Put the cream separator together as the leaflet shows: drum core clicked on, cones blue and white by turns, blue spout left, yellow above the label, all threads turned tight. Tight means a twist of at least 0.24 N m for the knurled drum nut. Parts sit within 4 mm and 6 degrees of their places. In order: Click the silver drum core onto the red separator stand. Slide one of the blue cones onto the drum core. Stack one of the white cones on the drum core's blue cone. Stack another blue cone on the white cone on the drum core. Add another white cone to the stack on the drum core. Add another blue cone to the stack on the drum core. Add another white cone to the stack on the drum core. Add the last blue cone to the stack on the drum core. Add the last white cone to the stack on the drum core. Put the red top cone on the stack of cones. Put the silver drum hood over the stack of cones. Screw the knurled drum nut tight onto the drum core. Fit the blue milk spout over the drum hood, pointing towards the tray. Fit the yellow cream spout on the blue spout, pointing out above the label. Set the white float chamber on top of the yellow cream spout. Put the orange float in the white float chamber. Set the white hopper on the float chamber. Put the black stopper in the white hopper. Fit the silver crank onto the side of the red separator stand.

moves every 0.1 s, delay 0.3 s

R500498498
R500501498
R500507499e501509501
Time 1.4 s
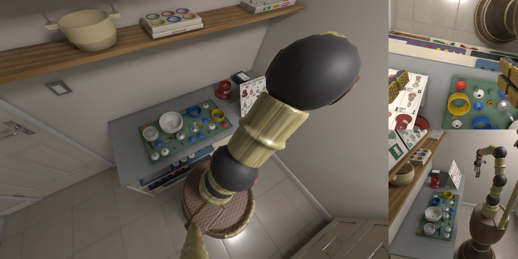C558 R609646369500600500424500435132e544536298

R499515499e501517501
R499522498e501523501
R500526498e502523502
R500524498e502523502
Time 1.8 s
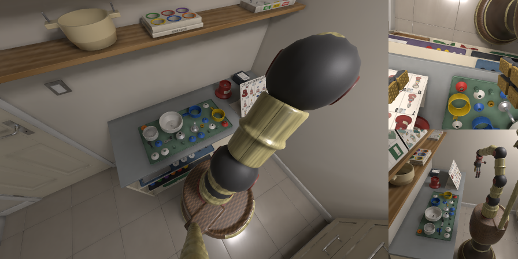C558 R609646369500600500424500435132e544535298

R499521499e501522501
R499519499e501522501
R499520498e501522501
R500520498e501522501
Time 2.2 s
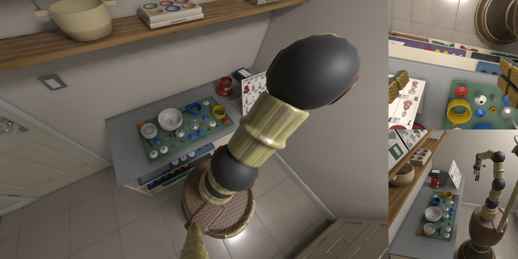C558 R609648369500600500424500435132e545535298

R500519499e501522501
R500516499e500521500
R500510499e499517499
hold
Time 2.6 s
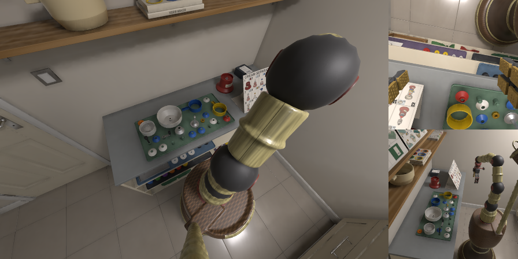C558 R609648369500600500424500435132e544535298

hold
hold
hold
hold
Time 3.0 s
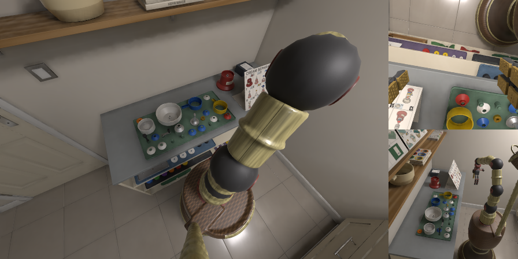C558 R609646369500600500424500435132e544536298

R491497498
R481496498
R465497497
R454500497
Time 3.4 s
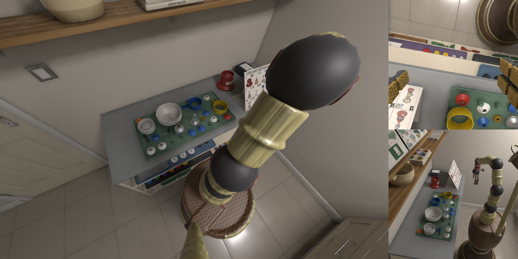C558 R609646369500600500424500435132e544536298

R446503496
R445504496500500501460
R445505497500500501460
R445506497500499501460
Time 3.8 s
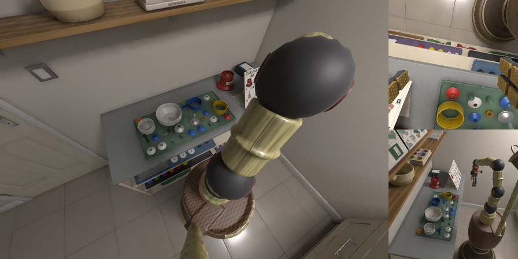C558 R593646369501600500424501435132e537535293

R444506496
R444506496
R444506497501500502460
R445507497500500502460
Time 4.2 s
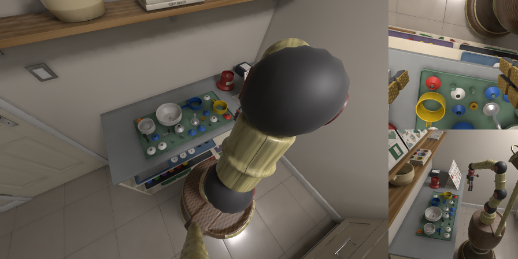C558 R571649368501600500424501435131e530534285

R445507497500500502460
R444507497500500501460
R444508497
R445507497
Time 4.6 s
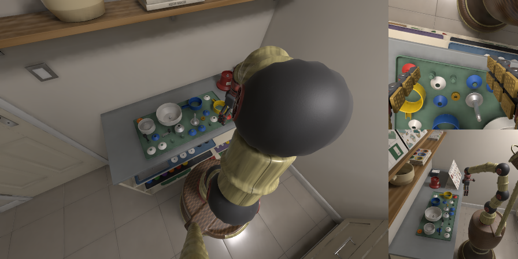C558 R548652368501600500424501435099e526534279

R445508497
R445508498
R444508498
R444507498
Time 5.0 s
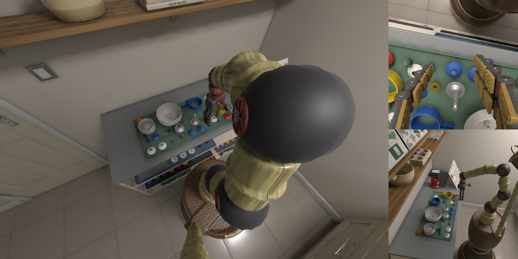C558 R525656367502600500424502435064e527534277

R444508497
R445509497
R445508498
R445508499
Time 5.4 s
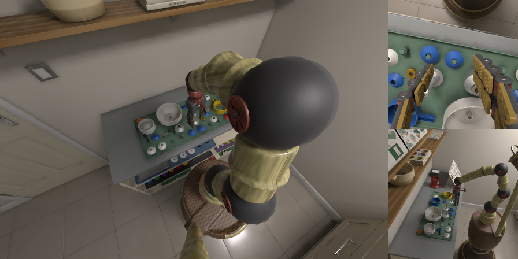C558 R501659366502600500424502435064e526534281

R445508499
R445509499
R445508499
R445508499500499502500
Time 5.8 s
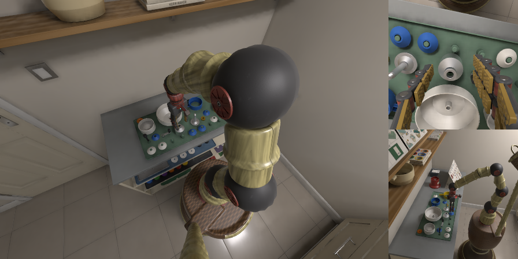C558 R478664366502600500424501435064e521535289

R446508499
R449509500
R461507502
R474504503
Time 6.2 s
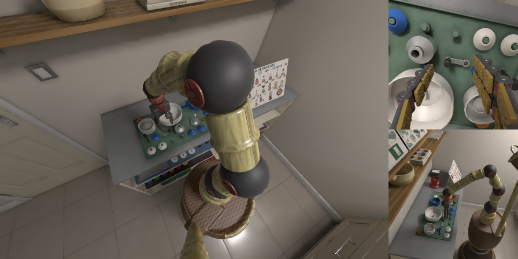C558 R456668365502600500424501435064e511538298

R488501502
hold
hold
hold
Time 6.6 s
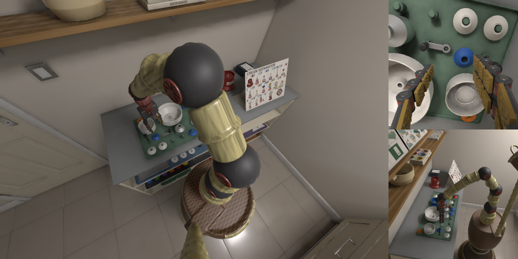C558 R441671366501600500424501435064e502541304

hold
hold
R502497500
hold
R502497500
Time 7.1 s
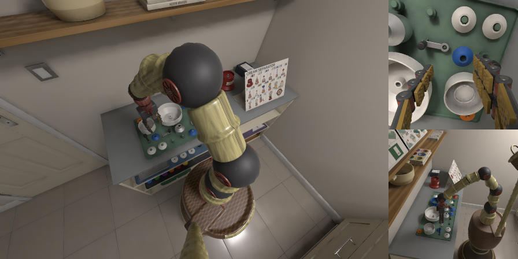C558 R441671366500600500424500435064e501542305

hold
hold
B499498500
B498490500
B495480500
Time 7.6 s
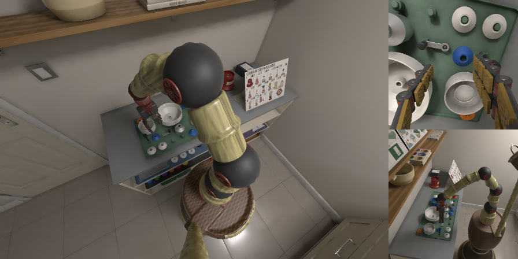C558 R441670366500600500424500435064e501541305

R504498502 B492469500
B489460500
B488452500
B486445500
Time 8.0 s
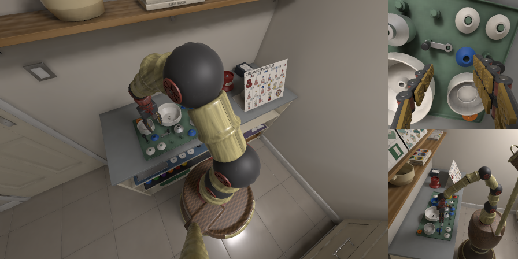C558 R442670367501600500424501435064e503541305

B485441500
B485439500
B485439500
B485441500
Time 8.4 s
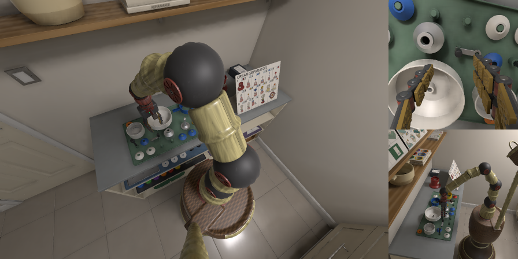C558 R442670367500600500424500435064e502541305

B486445500
B488451500
B489460500
B492469500
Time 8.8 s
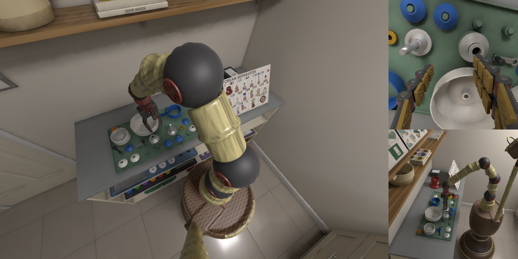C558 R441670366500600500424500435064e501542304

B495480500
B498491500
hold
hold
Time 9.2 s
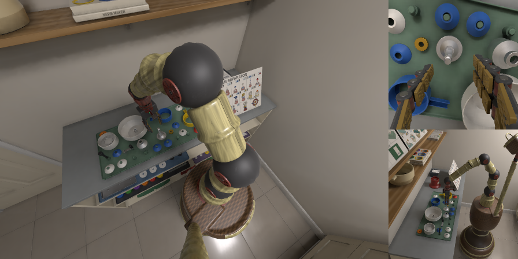C558 R440670366500600500424500435064e500542304

hold
hold
hold
hold
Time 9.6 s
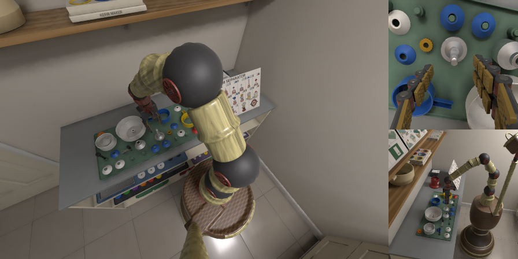C558 R441670366500600500424500435064e501541305

hold
R501503499
R501508498
R501513498
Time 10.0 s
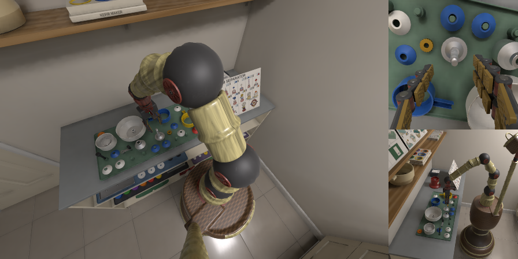C558 R441670366500600500424500435064e501541305

R501515499
R501517499
R501516500
R502510500
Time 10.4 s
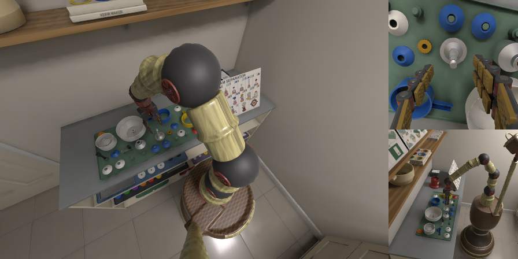C558 R441674366500600500424500435064e500542306

hold
hold
hold
hold
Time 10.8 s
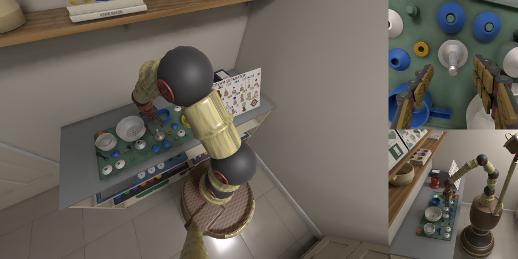C558 R441680366500600500424500435064e498544308

hold
R501505500500500501473
R501512500
R501517500
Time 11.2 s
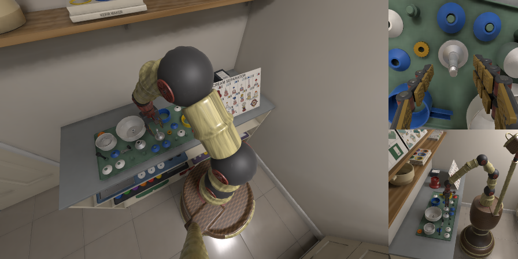C558 R441680366500600500424500435064e498544308

R501518500
R501516500
R502511500
R502505499
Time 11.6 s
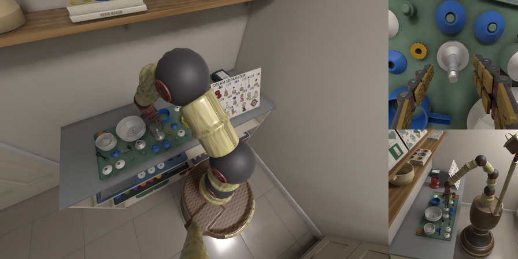C558 R441686366500600500424500435061e496546310

hold
hold
R501498500500499500463
hold
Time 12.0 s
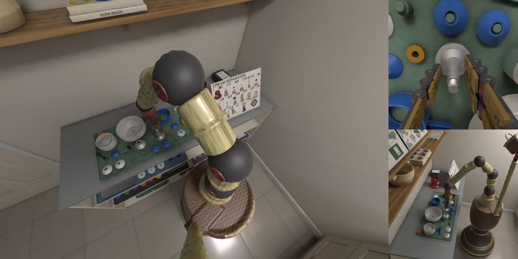C558 R441691366500600500424500435037e494548312

R501498500500500500500
hold
hold
hold
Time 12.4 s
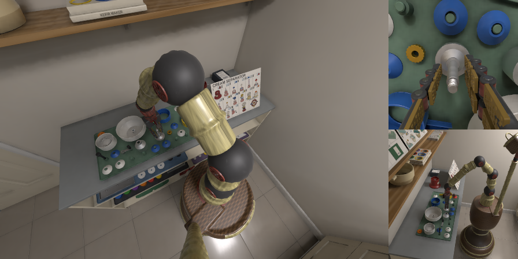C558 R441691366500600500425500434035e494548312

hold
hold
hold
hold
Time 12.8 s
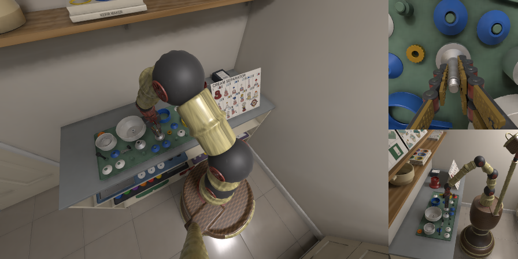C558 R441691366500600500425500434015e494548312

hold
hold
hold
hold
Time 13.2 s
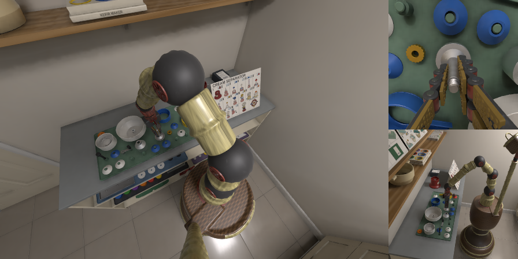C558 R441691366500600500425500434014e494548312

hold
R502499499
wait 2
R502491499
R502483500500499500500
R503478504500496500500
R507479509500493500500
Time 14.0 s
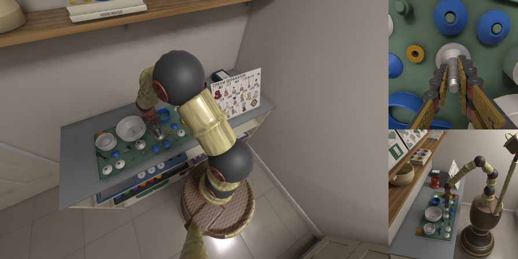C558 R441691365499600500425500434014e494548312

R515479521500488500500
R522477533500485500500
R528479540500484500500
R530481543500485500500
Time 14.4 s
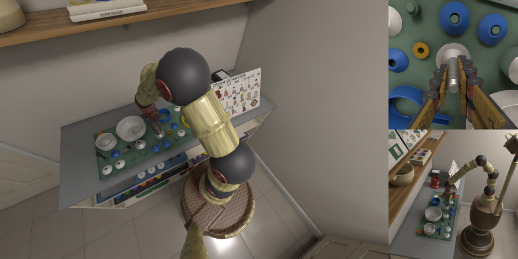C558 R442684367500600500428500430014e497546310

R531483544501485500500
R531483545501486500500
R531485545501487499500
R531486545501487499500
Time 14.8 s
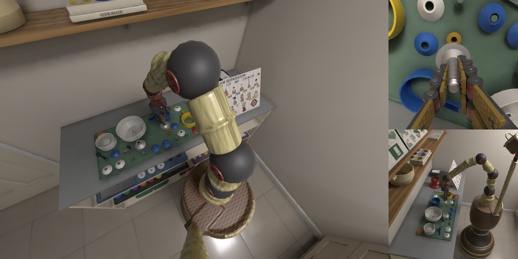C558 R452676382499600499445499416014e502545314

R531487545501487500500
R531486546501487500500
R532487545501487499500
R531488545501488499500
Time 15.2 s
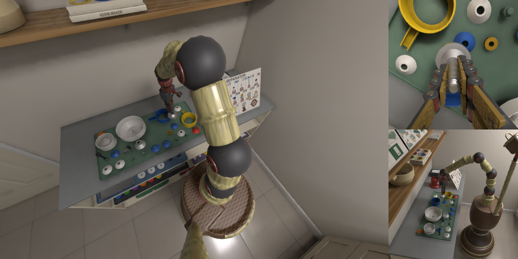C558 R465671400499600499463499407014e506546321

R531489545501488500500
R531489545501487500500
R531489545502487500500
R530490544502487500500
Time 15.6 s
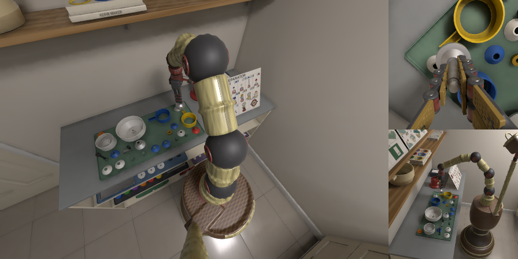C558 R478666419499600499481499402014e509549331

R530490544501487500500
R530491544501487499500
R530491545501486499500
R530492544501486500500
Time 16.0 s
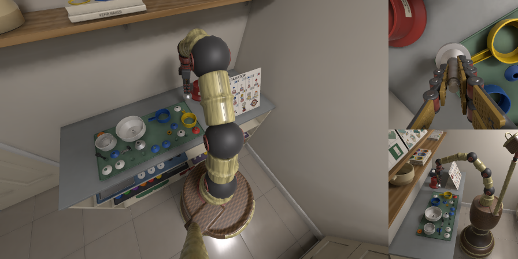C558 R491662438499600499499499400014e513555342

R530493543501485500500
R529495541502484500500
R522497531502486500500
R514499520501489500500
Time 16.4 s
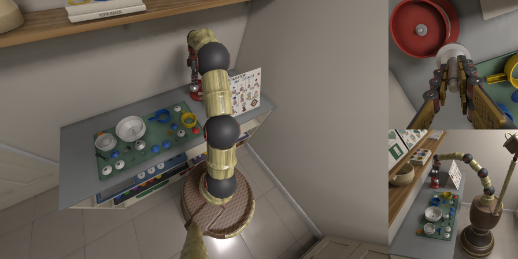C558 R504660457499600499519499402014e517565356

R507500509501492500500
R503500503501494500500
R501499500501496500500
R501498499
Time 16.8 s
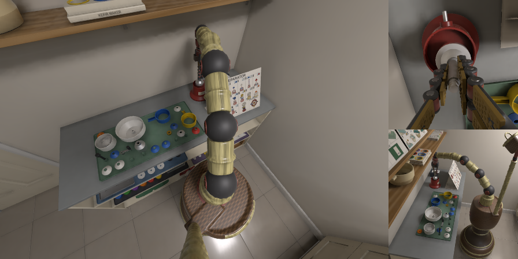C558 R513659470499600499539500408014e521576366

hold
hold
hold
hold
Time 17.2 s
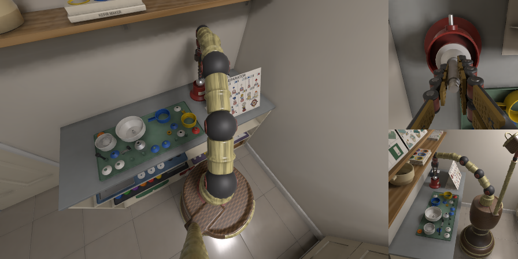C558 R514660472499600500544500410014e522577367

R499496497
R498496497
hold
hold
hold
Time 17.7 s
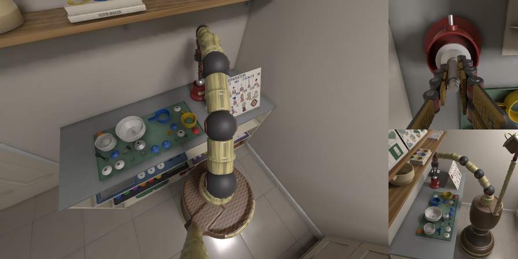C558 R514660472499600500544500410014e522577367

R499497498500501499500
R498497498
hold
hold
hold
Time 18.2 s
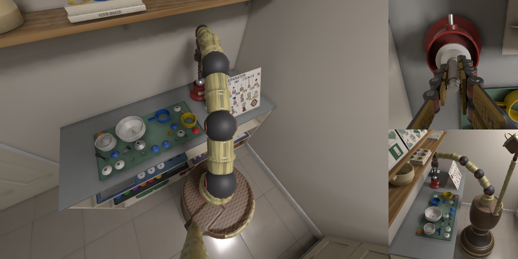C558 R514660472500600500544500410014e521577367

R500501498
R500504498
R500507498
R500507498
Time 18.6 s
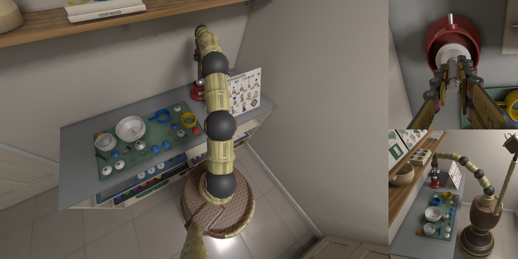C558 R513660472500600500543500410014e521577367

R500507498
R500507498
R500506498
R500507498
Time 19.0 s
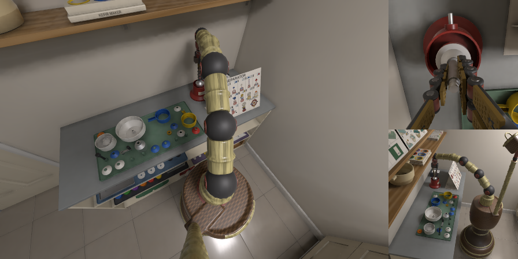C558 R513664472500600500543500410014e521578368

R500510498
R500513498500500500500
R500514498
hold
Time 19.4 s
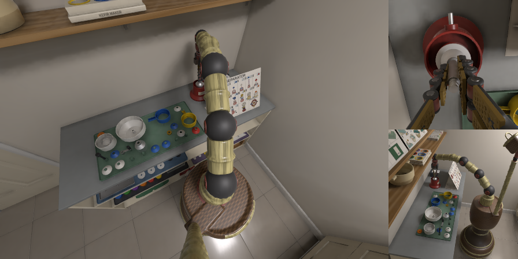C558 R513665473500600500543500410014e521579369

hold
R501508498
R501503498
R501497498
R501493498
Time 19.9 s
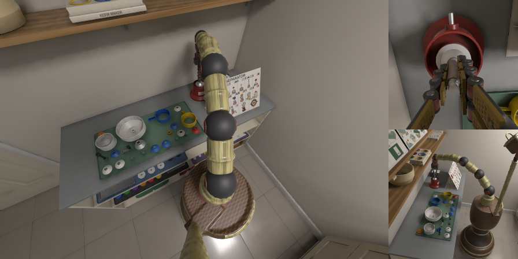C558 R513666474500600501543501410014e521579370

R501492498
hold
hold
R501494498
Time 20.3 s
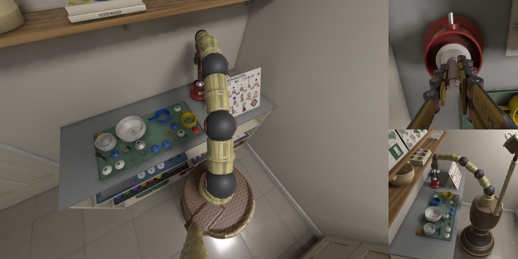C558 R513666472500600500543500410014e521579368

R501496498501500499540
R501497498500500499540
R501497498500500500540
R501497498500500500540
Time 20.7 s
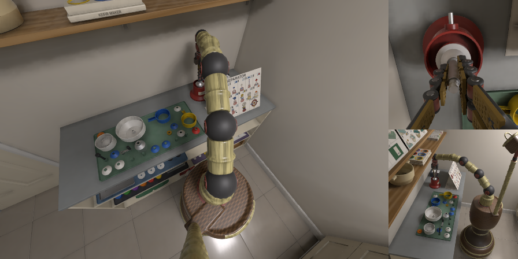C558 R514666471500600500543500410014e521578367

R500499498500500500540
R499500498500500499540
R499500498500500500539
R499498498500500500500
